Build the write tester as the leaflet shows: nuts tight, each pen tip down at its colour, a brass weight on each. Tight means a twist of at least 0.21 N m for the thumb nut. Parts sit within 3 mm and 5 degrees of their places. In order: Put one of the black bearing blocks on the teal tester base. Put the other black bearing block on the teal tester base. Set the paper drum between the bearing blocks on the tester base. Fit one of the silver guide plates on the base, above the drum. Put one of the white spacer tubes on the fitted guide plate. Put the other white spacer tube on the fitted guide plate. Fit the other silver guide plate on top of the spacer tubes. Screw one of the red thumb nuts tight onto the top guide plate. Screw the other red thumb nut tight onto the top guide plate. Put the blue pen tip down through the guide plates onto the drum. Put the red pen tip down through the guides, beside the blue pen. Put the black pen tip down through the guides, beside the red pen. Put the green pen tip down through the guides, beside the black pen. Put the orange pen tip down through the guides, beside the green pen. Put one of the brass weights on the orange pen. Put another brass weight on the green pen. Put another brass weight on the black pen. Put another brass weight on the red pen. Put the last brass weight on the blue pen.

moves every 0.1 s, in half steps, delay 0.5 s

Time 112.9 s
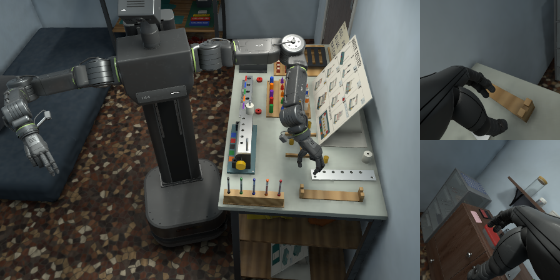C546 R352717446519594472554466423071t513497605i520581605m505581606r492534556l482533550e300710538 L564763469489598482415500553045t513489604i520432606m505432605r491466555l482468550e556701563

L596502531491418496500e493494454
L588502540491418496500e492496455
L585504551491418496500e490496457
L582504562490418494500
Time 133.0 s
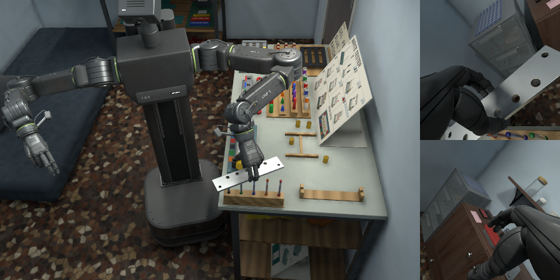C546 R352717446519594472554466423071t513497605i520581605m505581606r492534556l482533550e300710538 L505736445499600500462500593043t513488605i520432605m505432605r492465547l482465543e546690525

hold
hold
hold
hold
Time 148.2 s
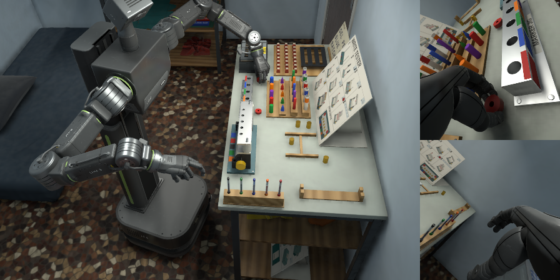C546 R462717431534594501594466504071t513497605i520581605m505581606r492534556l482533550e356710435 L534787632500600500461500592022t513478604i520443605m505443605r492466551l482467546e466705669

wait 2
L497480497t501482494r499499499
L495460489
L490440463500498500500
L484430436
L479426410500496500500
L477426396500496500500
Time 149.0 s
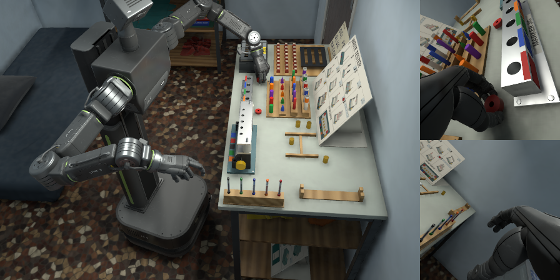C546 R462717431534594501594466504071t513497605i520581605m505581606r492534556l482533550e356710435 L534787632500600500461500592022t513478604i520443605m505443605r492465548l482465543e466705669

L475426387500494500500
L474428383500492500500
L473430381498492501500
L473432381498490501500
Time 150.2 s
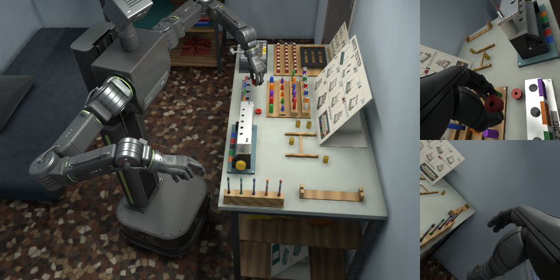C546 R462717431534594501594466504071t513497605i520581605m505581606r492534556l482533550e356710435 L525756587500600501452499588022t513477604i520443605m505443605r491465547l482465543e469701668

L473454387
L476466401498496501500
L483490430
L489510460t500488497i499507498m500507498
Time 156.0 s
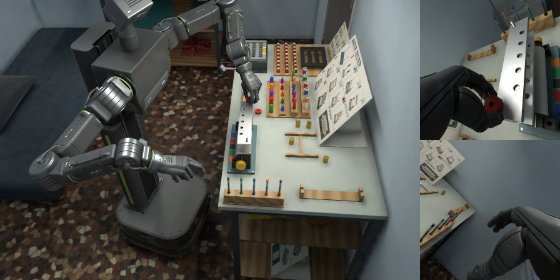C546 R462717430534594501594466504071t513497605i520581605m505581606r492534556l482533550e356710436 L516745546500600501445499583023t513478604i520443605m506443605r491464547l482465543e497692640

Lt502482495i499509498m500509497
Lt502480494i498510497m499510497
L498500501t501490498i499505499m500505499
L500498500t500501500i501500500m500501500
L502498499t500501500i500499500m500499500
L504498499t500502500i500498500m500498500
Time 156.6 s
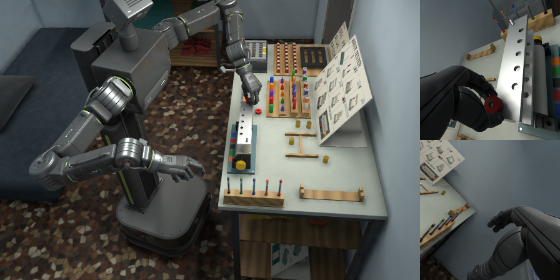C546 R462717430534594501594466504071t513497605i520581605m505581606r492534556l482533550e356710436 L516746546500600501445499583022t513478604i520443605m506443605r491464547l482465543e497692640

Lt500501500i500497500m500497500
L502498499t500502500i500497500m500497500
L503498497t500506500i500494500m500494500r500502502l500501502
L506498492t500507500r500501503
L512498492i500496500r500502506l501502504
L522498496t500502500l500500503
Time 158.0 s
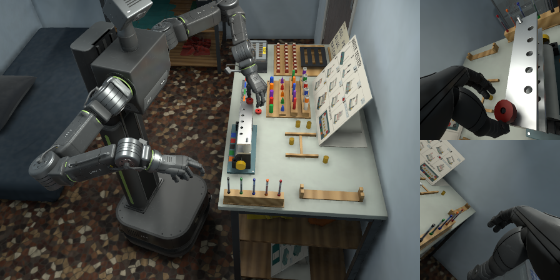C546 R462717431534594501594466504071t513497605i520581605m505581606r492534556l482533550e356710436 L521746543500600501445500583046t513493605i520435605m506435606r491466554l482466548e499692637

L462498492t507499500l501501500
L462500504t507503501
L466502518t506506501
L475502530t504508502l500500501
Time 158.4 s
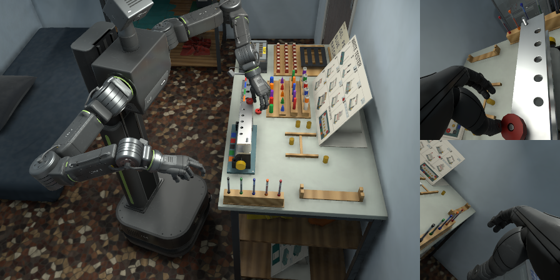C546 R462717431534594501594466504071t513497605i520581605m505581606r492534556l482533550e356710436 L523746538500600500445500583038t508485604i520435605m506435606r491466555l482466549e501692633

L489502536t501510502
L502502539t498511501
L516500535t495510501
L528500527t494508500
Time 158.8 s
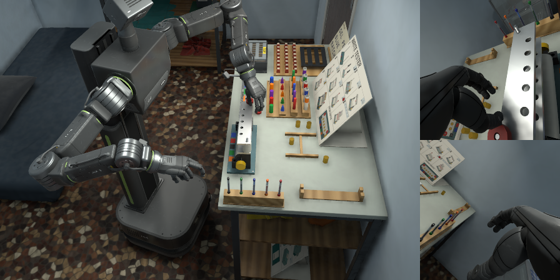C546 R462718430534594501594466504071t513497605i520581605m505581606r492534556l482533550e356710436 L518746536500600500445500583031t514478603i520435605m506435606r491466555l482467550e502691631

L535500515t492505500
L537500500t492500499
L529500486t492496499
L520500474t494493500
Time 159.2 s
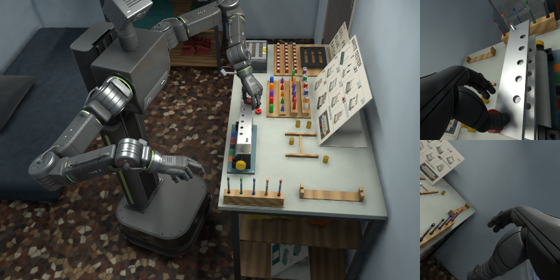C546 R462717430534594501594466504071t513497605i520581605m505581606r492534556l482533550e356710436 L516746541500600500445500583039t520486605i520435605m506435606r491466555l482467550e500692636

L508500469t497492500
L493498467t500492500e515492465
L482498472t503491500e511488472
L469498478t506492500e508490477
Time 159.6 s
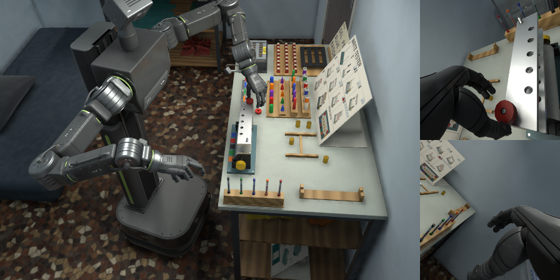C546 R462717431534594501594466504071t513497605i520581605m505581606r492534556l482533550e356710436 L522746543500600500444500583049t513496604i520435605m506435606r491466555l482467550e499693637

L462500490t509495501e503494489
L460500505t510500501e497498505
L464500520t509505501e492504517
L476500532t507508501
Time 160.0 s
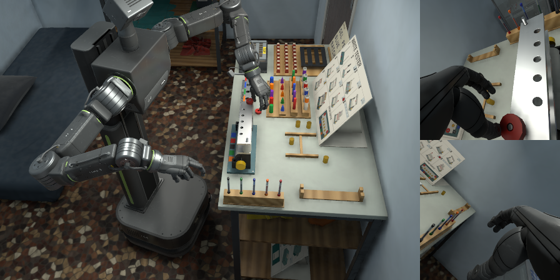C546 R462717431534594501594466504071t513497605i520581605m505581606r492534556l482533550e356710436 L523746539500600500445500583042t505490604i520435605m506435606r491466555l482467550e501692633

L490500538t503510501
L503502541t500511501
L516500535t496511501
L526500526t495509501
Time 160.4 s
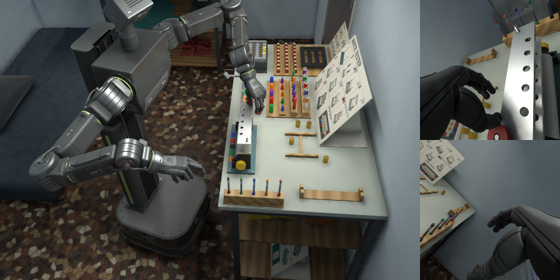C546 R462718430534594501594466504071t513497605i520581605m505581606r492534556l482533550e356710436 L518746536500600500445500583030t512478603i520435605m506435606r491466555l482467550e502691631

L533500514t493505500
L535500499t493501500
L531500485t492497500
L522500475t493493500
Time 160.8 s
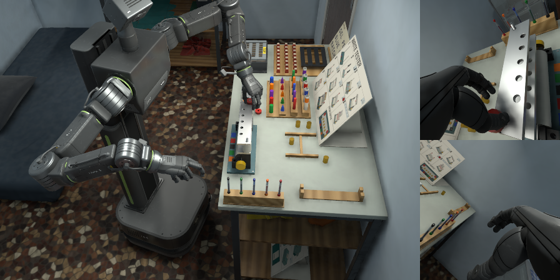C546 R462717430534594501594466504071t513497605i520581605m505581606r492534556l482533550e356710436 L516746542500600500445500583038t520485604i520435605m506435606r491466555l482467550e500692636

L510500468t495490500
L495498466t499488500
L481498470t502488500
L469498478t505490500
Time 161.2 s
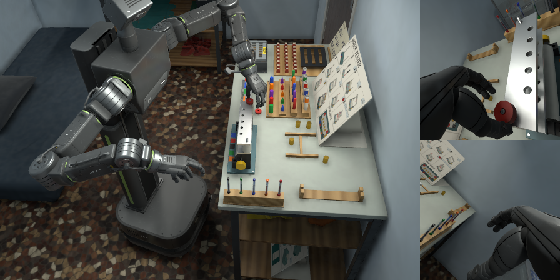C546 R462717431534594501594466504071t513497605i520581605m505581606r492534556l482533550e356710435 L521746543500600500444500583050t515497605i520435605m506435606r491466555l482467550e499692637

L462500492t508494500
L460500505t509499500
L464500520t509503500e492496515
L473502530t507507501
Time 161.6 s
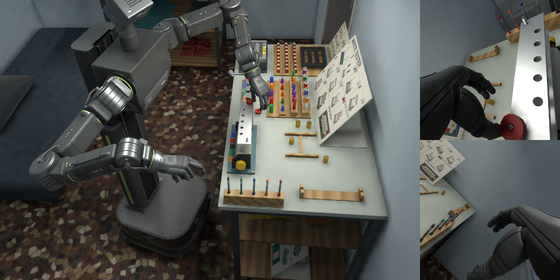C546 R462717431534594501594466504071t513497605i520581605m505581606r492534556l482533550e356710436 L523746538500600500445500583043t505490604i520435605m506435606r491466555l482467550e501692633

L488502539t504510501
L502502539t500512502
L516500535t497512502
L528500527t494510501
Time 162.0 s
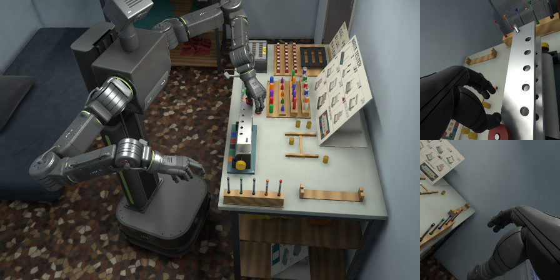C546 R462718430534594501594466504071t513497605i520581605m505581606r492534556l482533550e356710436 L518746536500600500445500583030t511477603i520435605m506435606r491466555l482467550e502692631

L535500515t493507500
L537500500t492502500
L529500486t492497500
L520500476t492493500
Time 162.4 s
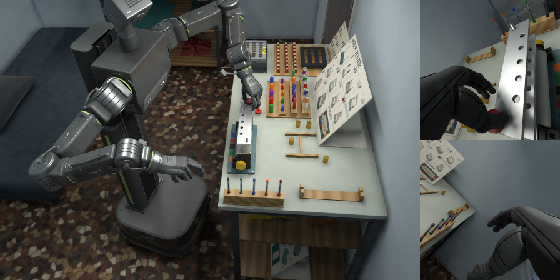C546 R462717430534594501594466504071t513497605i520581605m505581606r492534556l482533550e356710436 L516746541500600500445500583037t521484604i520435605m506435606r491466555l482467550e500692635

L508500469t495490500
L495500466t498489500
L481498470t502488500
L469498478t505490500
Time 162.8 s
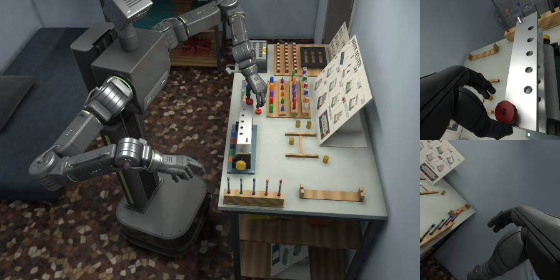C546 R462717431534594501594466504071t513497605i520581605m505581606r492534556l482533550e356710435 L522746543500600500444500583050t516497604i520435605m506435606r491466555l482467550e499692637

L462500492t508493500
L460500505t509498500e497492505
L464502518t509503501e492492517
L473502530t507507501e488498524
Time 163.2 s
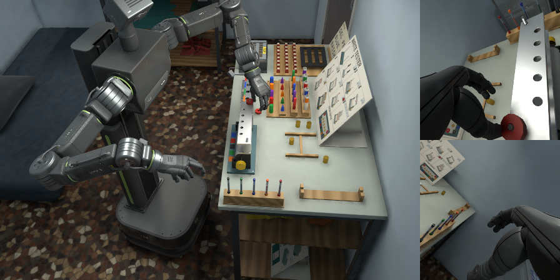C546 R462717431534594501594466504071t513497605i520581605m505581606r492534556l482533550e356710435 L523746538500600500445500583044t505491604i520435605m506435606r491466555l482467550e501692633

L487502541t504510502
L497502549t501511502
L503502547t497512501
L500502537t495510501
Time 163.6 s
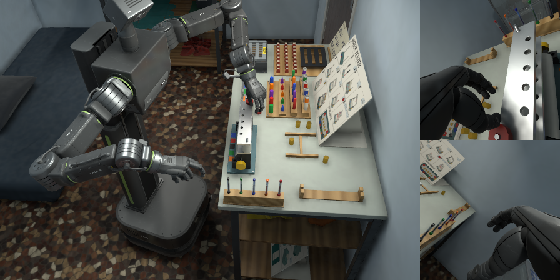C546 R462718430534594501594466504071t513497605i520581605m505581606r492534556l482533550e356710436 L518746536500600500445500583030t511477603i520435605m506435606r491466555l482467550e502692631

L496502524t494507500
L495500512t496500500
Lt497497500
Lt498496500
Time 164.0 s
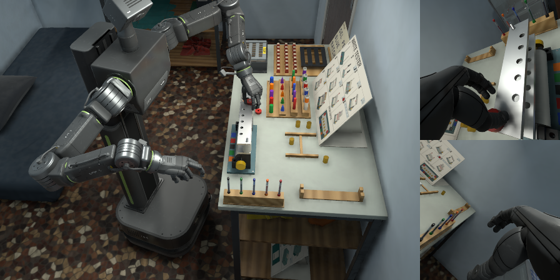C546 R462718430534594501594466504071t513497605i520581605m505581606r492534556l482533550e356710436 L516746542500600500445500583036t520484604i520435605m506435606r491466555l482467550e499692636

hold
hold
L503500497
L508500492
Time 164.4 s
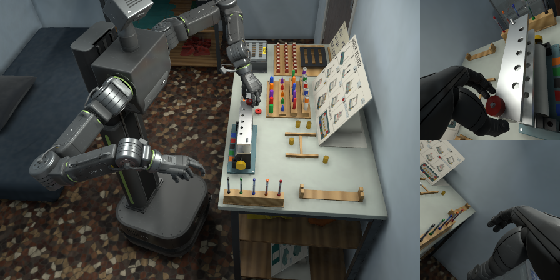C546 R462717431534594501594466504071t513497605i520581605m505581606r492534556l482533550e356710435 L516747546500600500445500583044t514491605i520435605m506435606r491466555l482467550e497692640

L521500492
L532500495
L538498494
L536498488t500497500
L527498476t500496500
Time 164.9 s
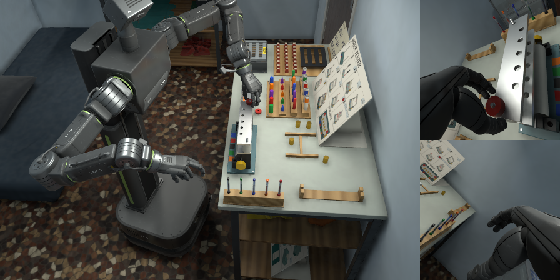C546 R462717430534594501594466504071t513497605i520581605m505581606r492534556l482533550e356710436 L516747545500600500445500583040t513488605i520435605m506435606r491466555l482467550e497692640

L516500467t500494499
L500500463t501493499
L486498464t503493499
L470498473t504494500
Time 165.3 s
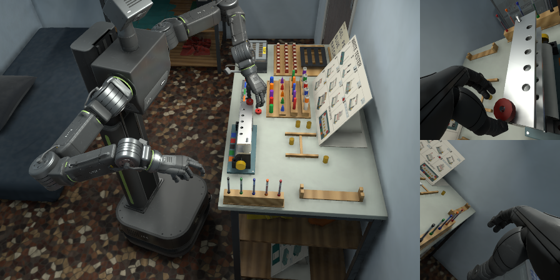C546 R462717431534594501594466504071t513497605i520581605m505581606r492534556l482533550e356710435 L521747544500600500445500583044t513491605i520435605m506435606r491466555l482467550e498693638

L460498482t506496500e506490484
L456500498t507500501
L458500512t505503501
L470500527t503506501
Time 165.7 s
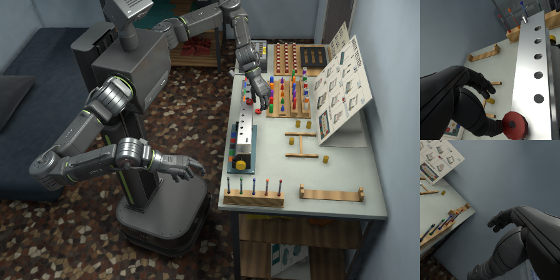C546 R462717431534594501594466504071t513497605i520581605m505581606r492534556l482533550e356710435 L524747539500600500445500583041t509488604i520435605m506435606r491466555l482467550e501692633

L481500536t499505501
L496500545t497505500
L505500546t496504500
L504500538t495504500
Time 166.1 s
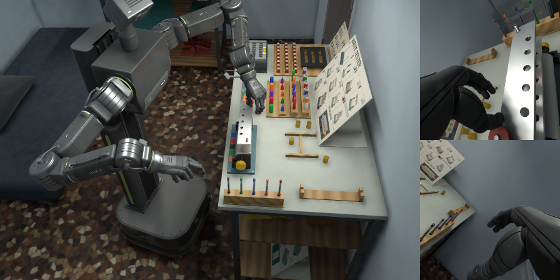C546 R462718430534594501594466504071t513497605i520581605m505581606r492534556l482533550e356710436 L518747536500600500445500583033t514481604i520435605m506435606r491466555l482467550e502691630

L502500531t492504500
Lt497501500
Lt500499500
hold
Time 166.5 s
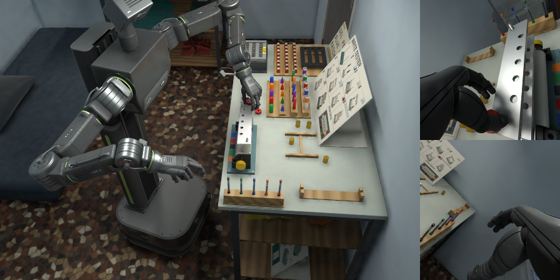C546 R462718430534594501594466504071t513497605i520581605m505581606r492534556l482533550e356710436 L515747541500600500445500583037t518484605i520435605m506435606r491466555l482467550e500692635

hold
hold
hold
Lt501494500i500506500m500506500
